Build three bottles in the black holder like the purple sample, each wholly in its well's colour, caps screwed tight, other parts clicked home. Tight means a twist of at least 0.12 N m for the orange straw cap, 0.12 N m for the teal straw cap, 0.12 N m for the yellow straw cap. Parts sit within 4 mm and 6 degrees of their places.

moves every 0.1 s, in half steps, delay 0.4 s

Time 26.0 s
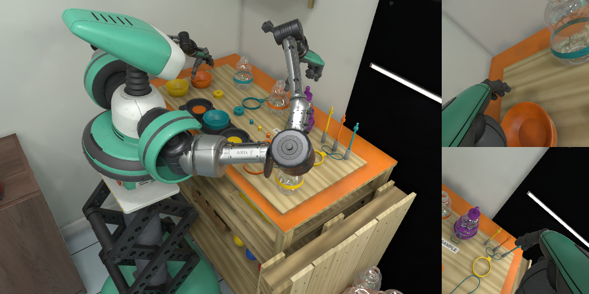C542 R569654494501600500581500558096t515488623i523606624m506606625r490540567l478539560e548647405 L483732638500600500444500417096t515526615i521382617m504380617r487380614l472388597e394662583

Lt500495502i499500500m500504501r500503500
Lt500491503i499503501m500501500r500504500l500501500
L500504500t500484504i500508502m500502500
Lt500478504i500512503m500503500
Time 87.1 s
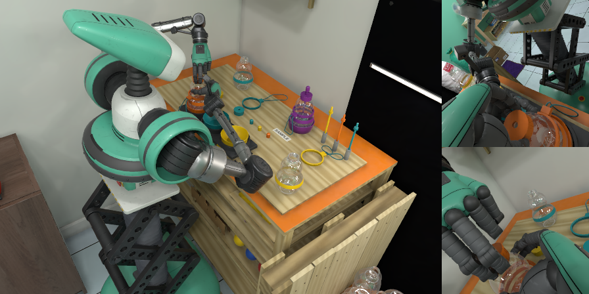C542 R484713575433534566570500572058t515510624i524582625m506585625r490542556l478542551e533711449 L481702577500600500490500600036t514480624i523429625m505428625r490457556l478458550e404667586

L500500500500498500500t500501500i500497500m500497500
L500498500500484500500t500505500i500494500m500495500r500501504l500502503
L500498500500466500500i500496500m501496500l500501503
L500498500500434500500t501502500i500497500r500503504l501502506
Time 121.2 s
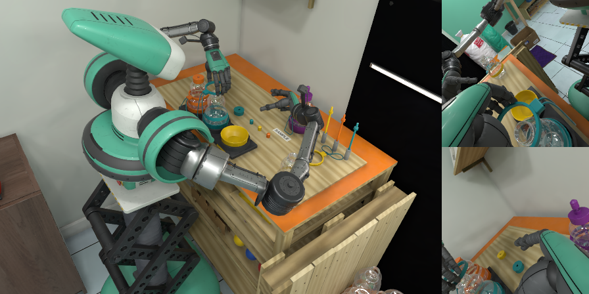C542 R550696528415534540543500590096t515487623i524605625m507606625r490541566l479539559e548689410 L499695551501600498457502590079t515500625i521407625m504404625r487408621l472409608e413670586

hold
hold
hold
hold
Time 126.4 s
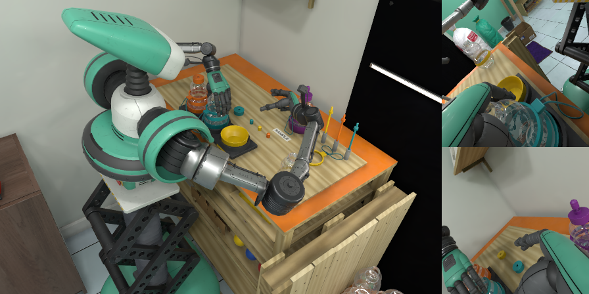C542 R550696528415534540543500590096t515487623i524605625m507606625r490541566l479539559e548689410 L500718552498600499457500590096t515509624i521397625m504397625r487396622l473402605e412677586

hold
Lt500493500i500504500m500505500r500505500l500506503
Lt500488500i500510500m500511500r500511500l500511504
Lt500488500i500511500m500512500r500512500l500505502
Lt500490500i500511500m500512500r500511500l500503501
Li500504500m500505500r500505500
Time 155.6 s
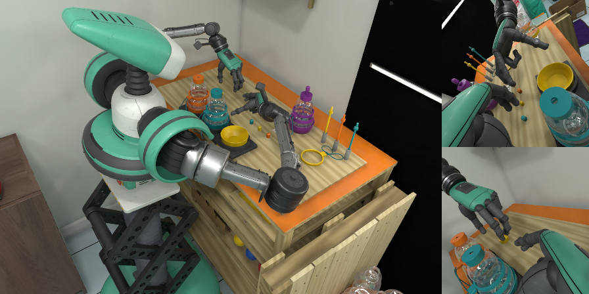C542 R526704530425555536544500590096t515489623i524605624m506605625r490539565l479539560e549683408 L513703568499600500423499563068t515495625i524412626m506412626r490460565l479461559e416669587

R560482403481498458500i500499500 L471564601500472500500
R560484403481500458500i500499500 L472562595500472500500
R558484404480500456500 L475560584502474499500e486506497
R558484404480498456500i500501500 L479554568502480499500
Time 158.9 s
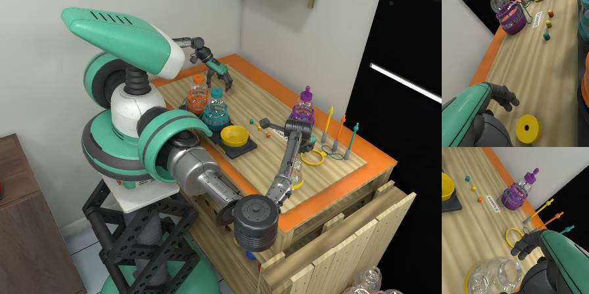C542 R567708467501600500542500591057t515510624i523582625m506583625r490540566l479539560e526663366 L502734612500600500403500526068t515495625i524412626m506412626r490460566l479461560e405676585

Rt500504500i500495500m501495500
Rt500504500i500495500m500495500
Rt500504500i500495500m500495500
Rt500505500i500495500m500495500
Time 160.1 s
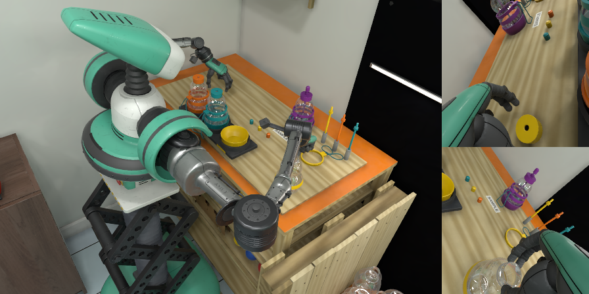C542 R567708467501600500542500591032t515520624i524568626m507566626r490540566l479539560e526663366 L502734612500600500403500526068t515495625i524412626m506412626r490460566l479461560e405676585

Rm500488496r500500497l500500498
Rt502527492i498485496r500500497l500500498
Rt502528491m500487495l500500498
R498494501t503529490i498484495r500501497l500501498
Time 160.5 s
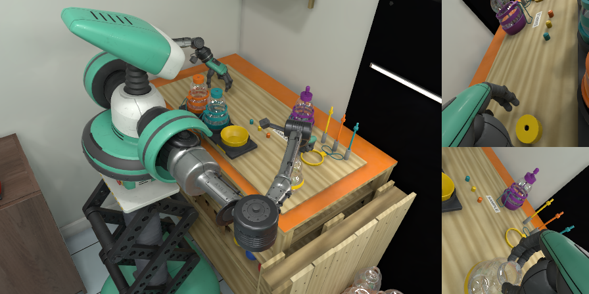C542 R567708467501600500542500591028t515524624i524567625m506566625r490540562l479539556e526663366 L502734612500600500403500526068t515495625i524412626m506412626r490460566l479461560e405676585

R498478501t503530490i497484495l500501498
R494458506m499486494
R486440518t503531489r499501499l500501499
R470436538i497483494
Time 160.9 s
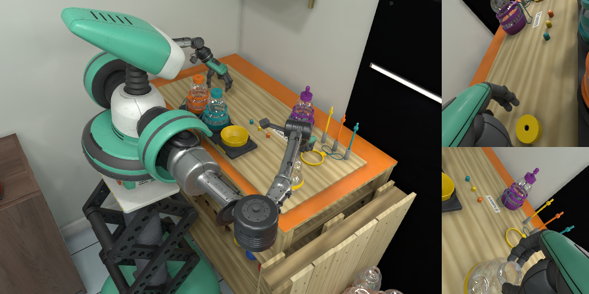C542 R567708467501600500542500591028t515524624i524567625m506566625r491540559l479540553e526663366 L502734612500600500403500526068t515495625i524412626m506412626r490460566l479461560e405676585

R451446561t503532489r499502499
R437462577i498482494m500485494e557502556
R429478587t503533488e560498569
R429486590t504534488
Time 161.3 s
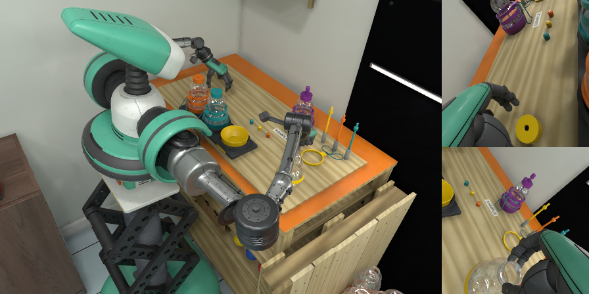C542 R565701468501600500542499591027t515524624i524567625m506566625r490541557l478541551e527663367 L502734612500600500403500526068t515495625i524412626m506412626r490460566l479461560e405676585

R427490591
R428490588
R428490588503500501500
R429490590e539490610
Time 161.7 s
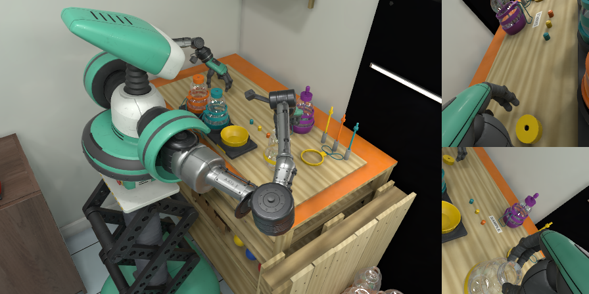C542 R554692482501600500542500591027t514524624i525566625m506566625r490543556l478542551e537663378 L502734612500600500403500526068t515495625i524412626m506412626r490460566l479461560e406676585

R429490590e529480617
R429492587
R436494578
R446500565
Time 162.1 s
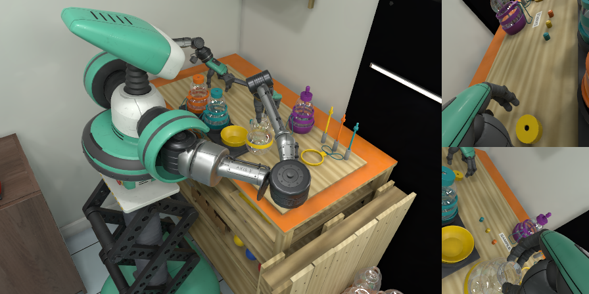C542 R541691498501600500542500591027t515524624i525566625m506566625r490543556l478542551e549663398 L502734612500600500403500526068t515495625i524412626m506412626r490460566l479461560e406676585

R464508541
R479512523
R494508509
R498502501
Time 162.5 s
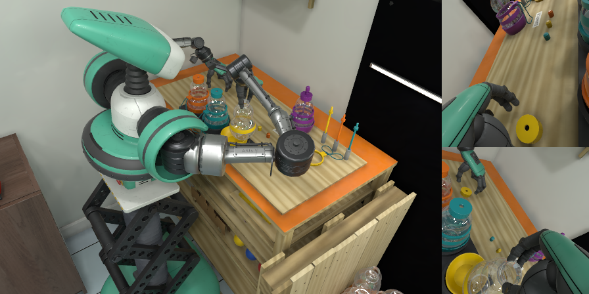C542 R527689516501600501542499591027t515524624i525566625m506566625r490543556l478542551e553660421 L502734612500600500403500526068t515495625i524412626m506412626r490460566l479461560e406676585

hold
hold
R498512501
R499524503
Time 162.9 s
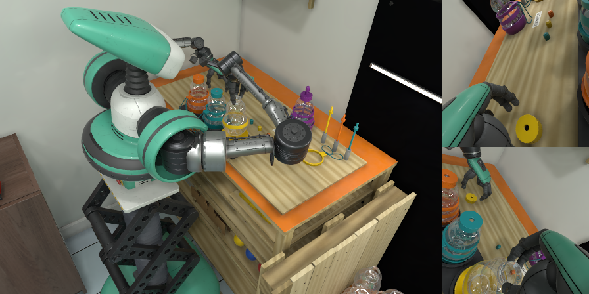C542 R521691525501600501542499591027t515524624i525566625m506566625r490543556l478542551e553660430 L502734612500600500403500526068t515495625i524412626m506412626r490460566l479461560e406676585

R499536503i496481493
R500538500
R500538500
R500534500
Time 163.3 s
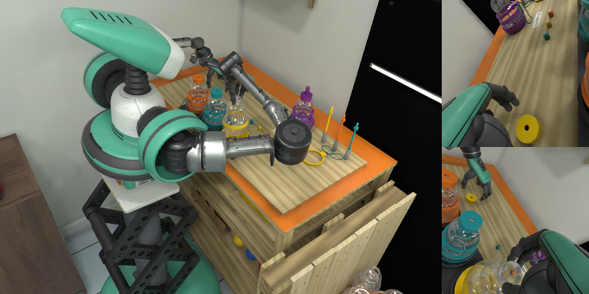C542 R521692525501600501542499591027t515524624i525566625m506566625r490543556l478542551e553661429 L502734612500600500403500526068t515495625i524412626m506412626r490460566l479461560e406676585

R500538500
R500542500e501514494
R499542498498500501500
R498548497t504534487i498483494
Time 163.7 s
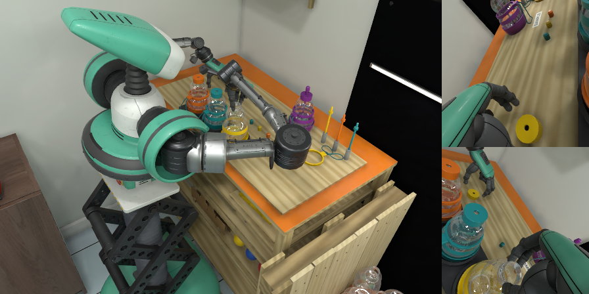C542 R521699525501600501542499591027t515524624i524566625m506566625r490543556l478542551e553664429 L502734612500600500403500526068t515495625i524412626m506412626r490460566l479461560e406676585

R500546496
R500542496
hold
hold
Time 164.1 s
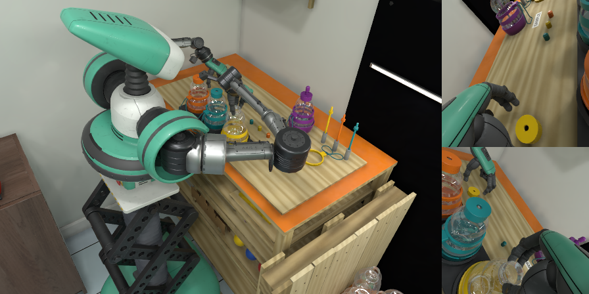C542 R521703525502600503542497591027t514524624i524566625m506566624r490543556l478542551e553666428 L502734612500600500403500526068t515495625i524412626m506412626r490460566l479461560e406676585

R500524496t504527492i498488497m500489497
R500510496t501509498i499496499m500496499
R499508498t500499500i499500500m500499500
Rt500498500i500501500m500501500
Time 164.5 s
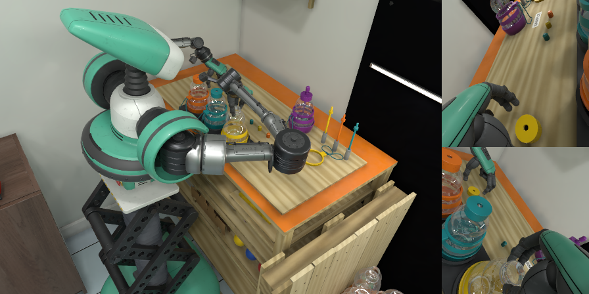C542 R521704525502600503542496591027t513523624i524565624m506566623r490543556l478542551e553667428 L502734612500600500403500526068t515495625i524412626m506412626r490460566l479461560e405676585

Rt500498500i500501500m500502500
Rt500499500i500502500m500503501
Rt500495500i500506500m500506501r500499501l500499501
R499502498t501494500i499511500m500512502r500497503l500499504
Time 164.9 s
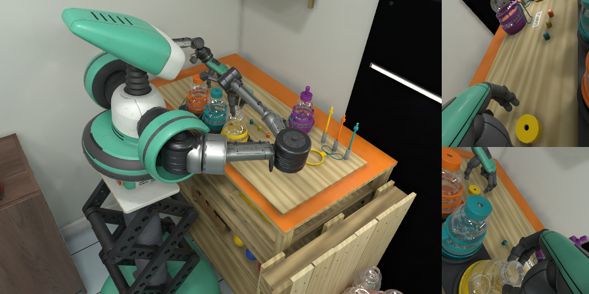C542 R521704525501600501542498591030t513521624i524566625m506566623r490543556l478542551e553667428 L502734612500600500403500526068t515495625i524412626m506412626r490460566l479461560e405676585

R499488498m501514503r500498506l500499503
R500468500t501499500m501508502l501499505
R502446499500504500500m500500501l501499504
R510438496500512500500m500497500r500500502l501499504
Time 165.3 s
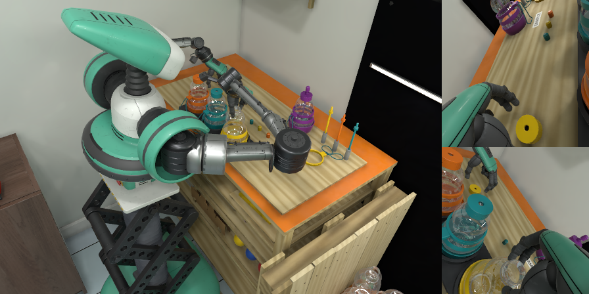C542 R521705525501600501542499591038t513518624i524571625m506571623r490542557l478541552e553667428 L502734612500600500403500526068t515495625i524412626m506412626r490460566l479461560e405676585

R541452491500530500500m500497500r500500502l500500502e500470493
R576478485500546500500r500500502
R594512481500554500500i500500501r500500502l500500501
R596540480500556500500r500500502
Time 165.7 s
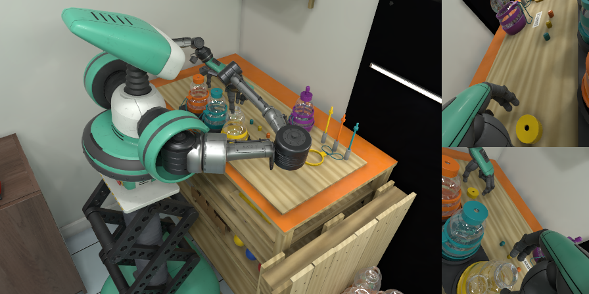C542 R521698525501600501543499590049t514515624i524579625m506580625r490540562l478539557e553665429 L502734612500600500403500526068t515495625i524412626m506412626r490460566l479461560e405676585

R596556480500556500500
R596558480499556498500l501500500
R593558479499556498500
R594556481499556498500e499516503
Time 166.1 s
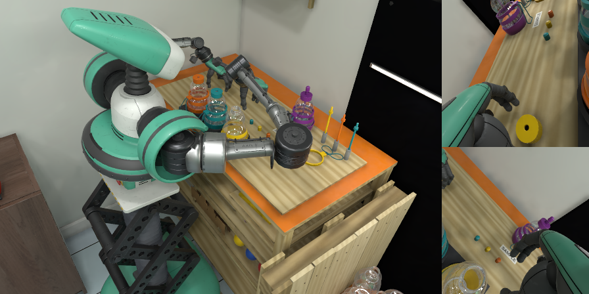C542 R536695522501600501569499572048t514515624i524579625m506578625r490540565l478539559e553661427 L502734612500600500403500526068t515495625i524412626m506412626r490460566l479461560e405676585

R594558481500556500500e500514507
R594558481500556500500
R593560479499556498500
R594556481501556497500
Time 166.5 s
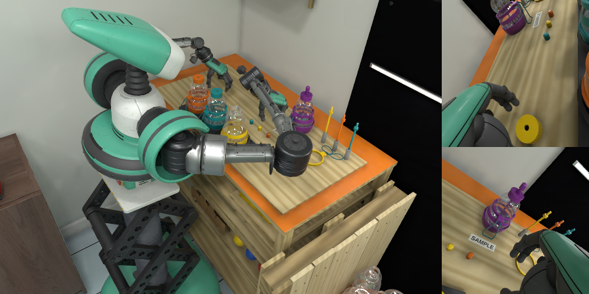C542 R555707517501600500592499540048t514515624i524579626m506578625r490540566l479539560e553666424 L502734612500600500403500526068t515495625i524412626m506412626r490460566l479461560e405676585

R594556481499556498500
R590558481500556500500
R579556483499550498500
R567552486501540497500
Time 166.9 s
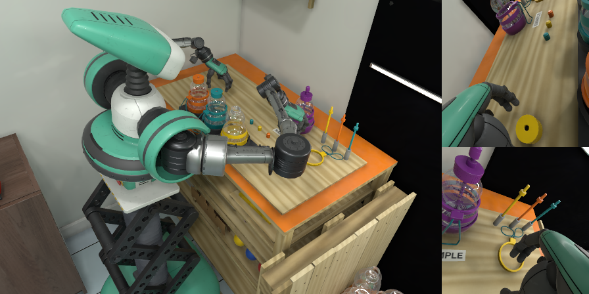C542 R574719513501600500600499502048t514515624i524579626m506578625r490540566l479539560e553670427 L502734612500600500403500526068t515495625i524412626m506412626r490460566l479461560e405676585

R544542491501524497500e493512526
R523530495
R507516500
hold
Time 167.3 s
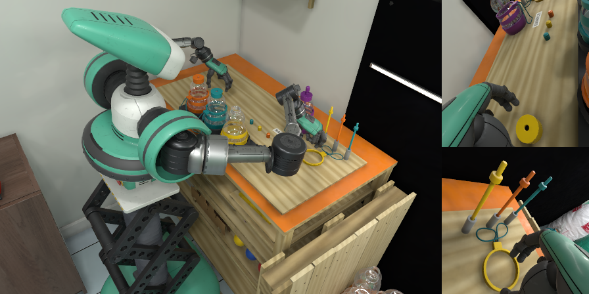C542 R592730509501600499594498465048t514515624i524579626m506578625r490540566l479539560e552675434 L502734612500600500403500526068t515495625i524412626m506412626r490460566l479461560e405676585

R498500501500500500500
hold
R500498500
Rt500499501i500501500
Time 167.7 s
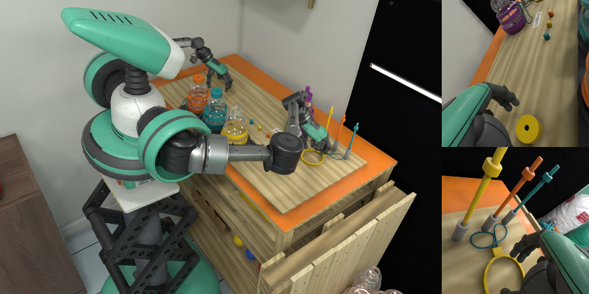C542 R597736508502600499591498459048t514515624i524579626m506578625r490540566l479539560e551677437 L502734612500600500403500526068t515495625i524412626m506412626r490460566l479461560e406676585

Rt500493502i500508501m500505501r500499505l500499501
Rt500484501i499517501m499514501r499502525l501497513
Rt501478499i498522499m498522500r497527550l499509537
Rt501481497i498517497m498521499r498561547l495542546
Rm499514499r499561525l492565526
Rt500495499i499503499m499506499r500533504l494549505
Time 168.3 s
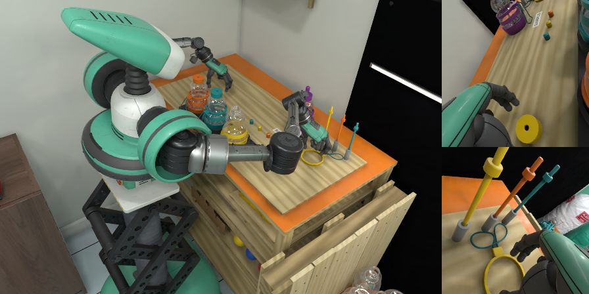C542 R596736509502600499591498458057t514510625i524584627m506582626r490539570l479538561e551677437 L502734612500600500403500526068t515495625i524412626m506412626r490460566l479461560e406676585

Rr500514498l499523494
Rl500509495
Rl500505497
hold
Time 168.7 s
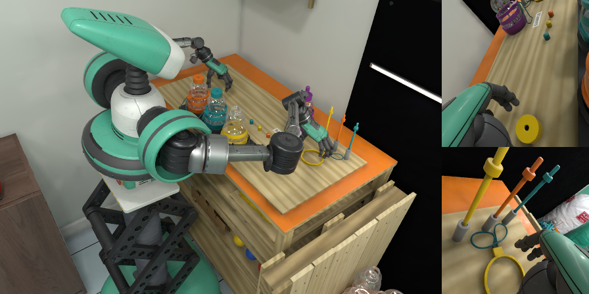C542 R596736509502600499591498459096t515489623i521602626m504605626r488599623l473590609e551677437 L502734612500600500403500526068t515495625i524412626m506412626r490460566l479461560e406676585

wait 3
R500512500
R502526499
R499532498
R499528498
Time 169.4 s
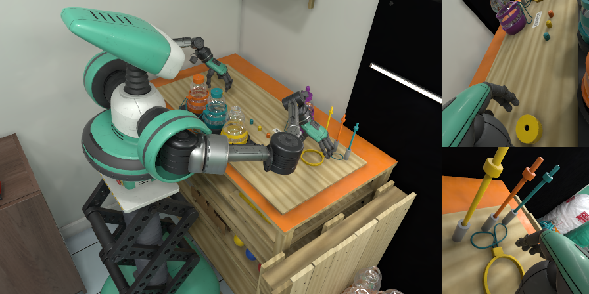C542 R596736509502600499591498458096t515488623i521606624m504606625r487607621l473601604e551677437 L502734612500600500403500526068t515495625i524412626m506412626r490460566l479461560e406676585

R500520500
R500514500
R500508500
hold
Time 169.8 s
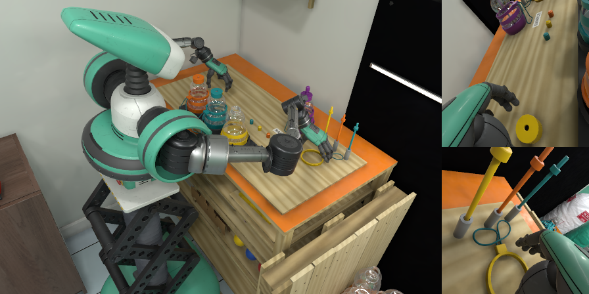C542 R597741508502600499591498459096t515488623i521606624m504606625r487607621l473601604e550679438 L502734612500600500403500526068t515495625i524412626m506412626r490460566l479461560e406676585

hold
hold
R500502500
R500504500
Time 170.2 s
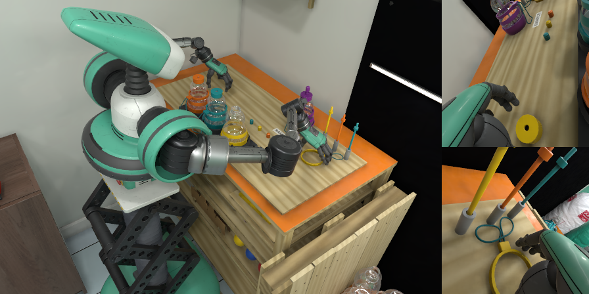C542 R597743508502600499591498459096t515488623i521606624m504606625r487607621l473601604e550681438 L502734612500600500403500526068t515495625i524412626m506412626r490460566l479461560e406676585

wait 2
R499504498t500507501i500497501m500497500r500497500l500497502
Rt500512501i500492501m500491500r500491500l500492504
R499504498501500502500t500515501i500489501m500487500r500488500l500491504
R500504500t500507501i500488500m500487501r500488500l500496502
R500506500t500507501i500496500m500494501r500495500l500497501
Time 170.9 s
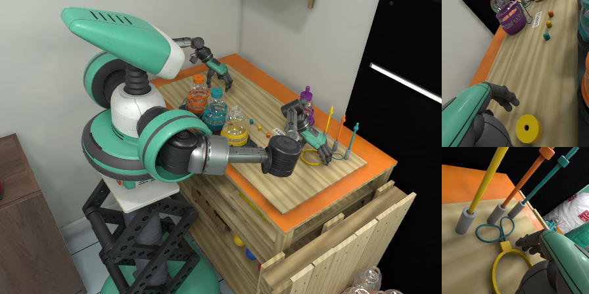C542 R597744508502600499591498459096t515488623i521606624m504606625r487607621l473601604e550681438 L502734612500600500403500526068t515495625i524412626m506412626r490460566l479461560e406676585

Rt500502501i500502500m500494501r500496500
Rt500501500r500499500
hold
hold
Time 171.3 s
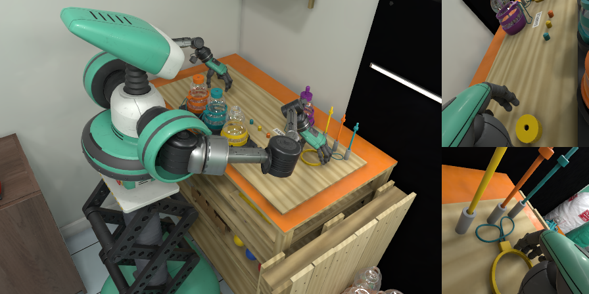C542 R597744508502600499591498459083t515498624i521594625m504598625r487594621l472593608e550681438 L502734612500600500403500526068t515495625i524412626m506412626r490460566l479461560e406676585

Rt500501500
hold
Rt500502500m500499500l500501500
Rt501516501i500493501m500496500r500498500
Rt501530500i500486501m500492500r500496500
Rt502541497i499481501m501488500r500494500
hold
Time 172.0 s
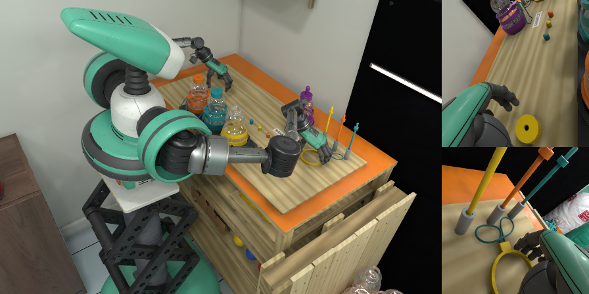C542 R597744508502600499591498458084t515497624i521596625m504597625r487592621l472591608e550681438 L502734612500600500403500526068t515495625i524412626m506412626r490460566l479461560e406676585

R502496499t502539496i499481500m501488500r501493500l500499500
R502478499
R502450499
R499422498e509462492
R494402499500492500500
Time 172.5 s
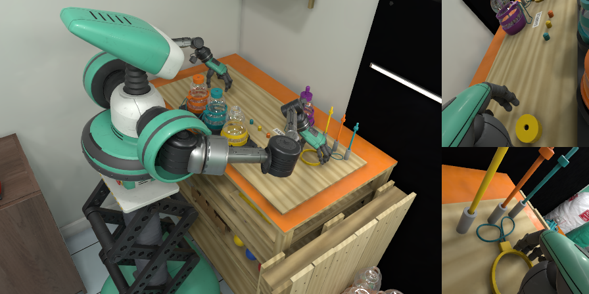C542 R596744509501600500591498459079t515501625i521593626m504596625r487592621l472592608e550681438 L502734612500600500403500526068t515495625i524412626m506412626r490460566l479461560e405676585

R487392501500482500500
R468396506500462500500
R446406508500438500500
R429416511500422500500e507464432
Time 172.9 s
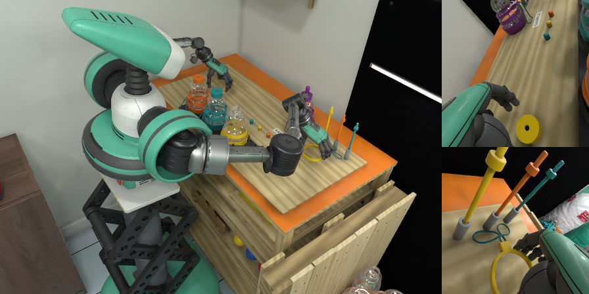C542 R597735508501600499591498459078t516501625i521593626m504596625r487592621l472591608e551677437 L502734612500600500403500526068t515495625i524412626m506412626r490460566l479461560e406676585

R420422512500416500500e503466437
R417424514500416500500e499470439
R417424514500414500500
R417426514500414500500
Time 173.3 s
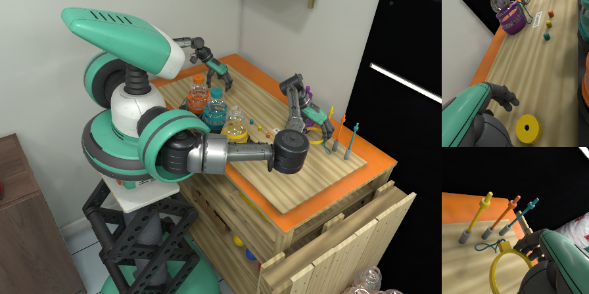C542 R591715510502600500598498483078t516501625i521593626m504596625r487592621l472591608e553669429 L502734612500600500403500526068t515495625i524412626m506412626r490460566l479461560e406676585

R417424514500414500500t500538496
R417424514501416502500
R418424516501416502500
R418426516501414502500e498478501
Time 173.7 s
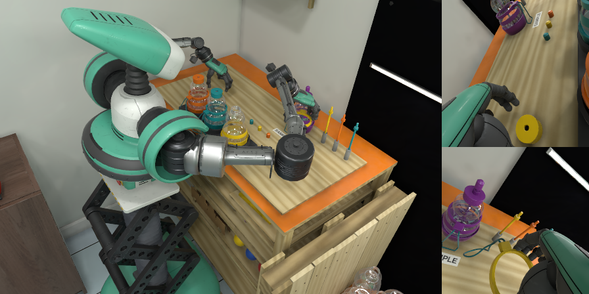C542 R574699512502600500592498540078t516501625i521593626m504596625r487592621l472591608e553663417 L502734612500600500403500526068t515495625i524412626m506412626r490460566l479461560e406676585

R418424516501414502500e501482516
R418422516501414502500e502486534
R418424516499414503500e503486550
R414434517499414503500
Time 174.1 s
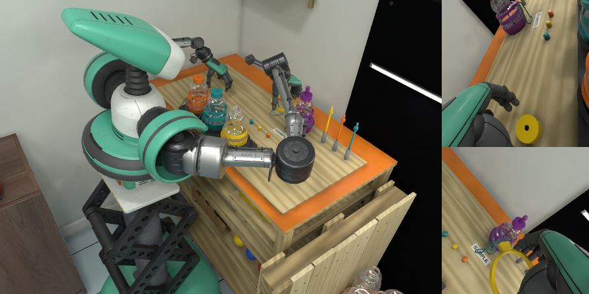C542 R559686515502600501560498580078t516501625i521593626m504596625r487592621l472591608e552660413 L502734612500600500403500526068t515495625i524412626m506412626r490460566l479461560e405676585

R409448517499416503500t499538496
R415490515501416502500
R433542514500416500500
R457588511500416500500
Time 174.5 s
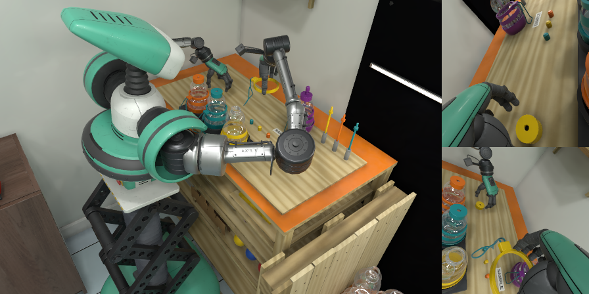C542 R541669518501600502496498600078t516501625i521593626m504596625r487592621l472591608e553656418 L502734612500600500403500526068t515495625i524412626m506412626r490460566l479461560e406676585

R475606506499416503500e495560545
R488604503501420502500e492554540
R494594502500428500500e490544540
R497574502500448500500
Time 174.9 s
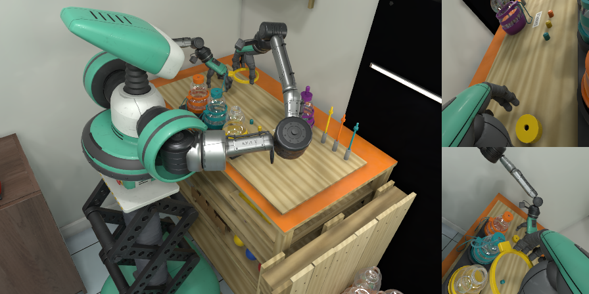C542 R524666522500600501441499581078t515501625i521593626m504596625r487592621l472591608e553659431 L502734612500600500403500526068t515495625i524412626m506412626r490460566l479461560e406676585

R498554501500472500500
R500532500502490499500
R501514497
R501504497500500500500
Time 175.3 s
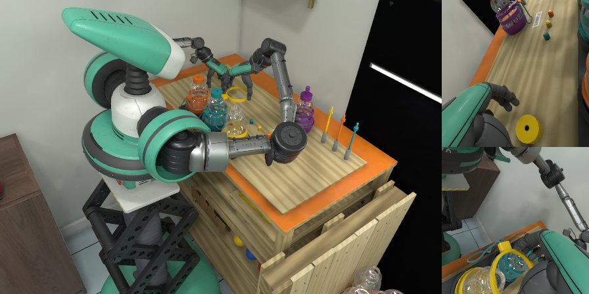C542 R521687522498600501407498537078t515501625i521593626m504596625r487592621l472591608e551670440 L502734612500600500403500526068t515495625i524412626m506412626r490460566l479461560e406676585

hold
hold
hold
hold
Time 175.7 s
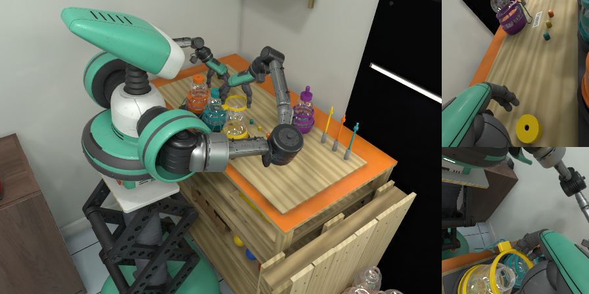C542 R520695522498600501403498525078t515501625i521593626m504596625r487592621l472591608e550674442 L502734612500600500403500526068t515495625i524412626m506412626r490460566l479461560e406676585

hold
Rm500488500r502492501
hold
hold
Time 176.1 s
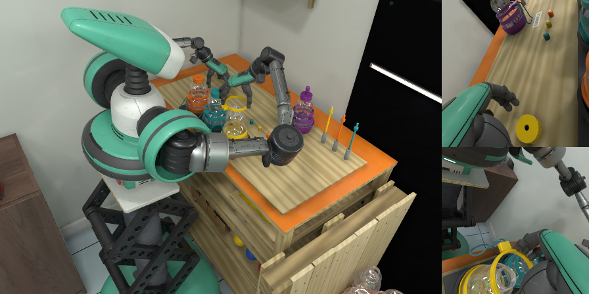C542 R520695522498600500403498525078t515501625i521593626m504596625r487592621l472591608e550674442 L502734612500600500403500526068t515495625i524412626m506412626r490460566l479461560e406676585

Rr502494500
hold
hold
hold
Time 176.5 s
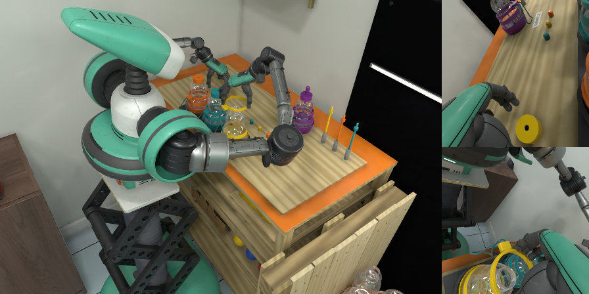C542 R521695522498600501403498525078t515501625i521593626m503596625r487593622l472591608e550674442 L502734612500600500403500526068t515495625i524412626m506412626r490460566l479461560e406676585

hold
hold
hold
hold
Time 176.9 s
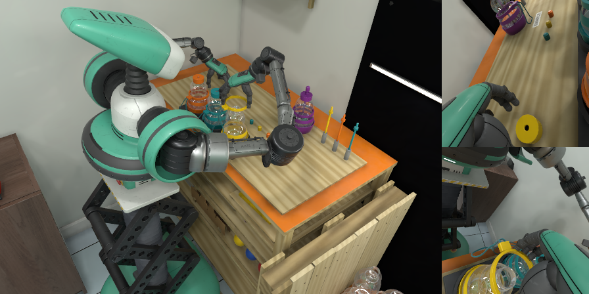C542 R521695522498600501403498525078t515501625i521593626m503596625r488593622l472591608e550674442 L502734612500600500403500526068t515495625i524412626m506412626r490460566l479461560e406676585

hold
hold
hold
hold
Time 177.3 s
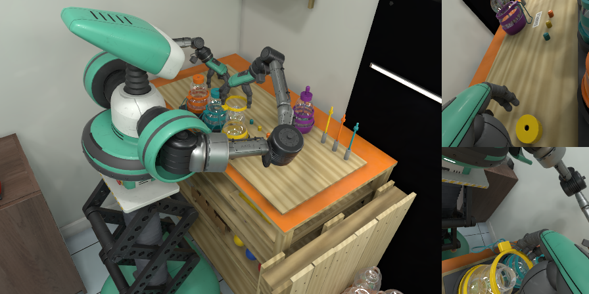C542 R521695522498600501403498525078t514501625i521593626m504596625r488593622l472591608e550674442 L502734612500600500403500526068t515495625i524412626m506412626r490460566l479461560e406676585

hold
hold
hold
hold
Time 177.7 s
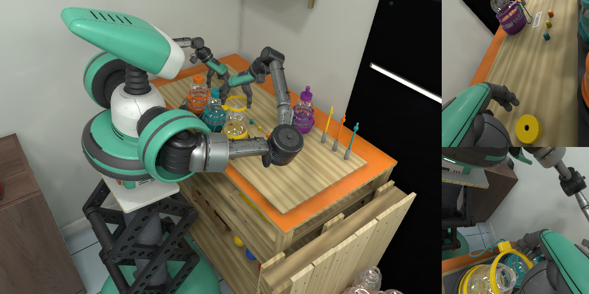C542 R521695522498600501403498525078t514501625i521593626m504596625r488593622l472591608e550674442 L502734612500600500403500526068t515495625i524412626m506412626r490460566l479461560e406676585

Rt501537496r501493500
R500506500499500498500
R500522500496500498500
R499542498493500497500
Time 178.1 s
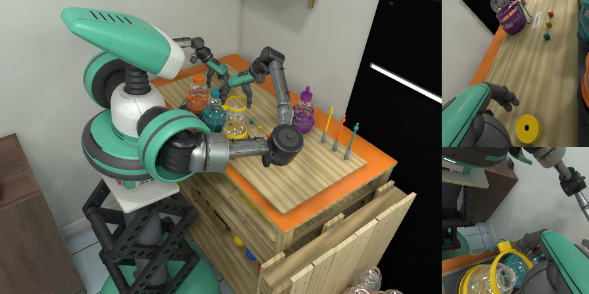C542 R521695522498600501403498525078t514501625i521593626m504596625r488593622l472591608e550674442 L502734612500600500403500526068t515495625i524412626m506412626r490460566l479461560e406676585

R499558498
R500566500
R500568500e498528489
R500562500e498522489
R500552500e499518491
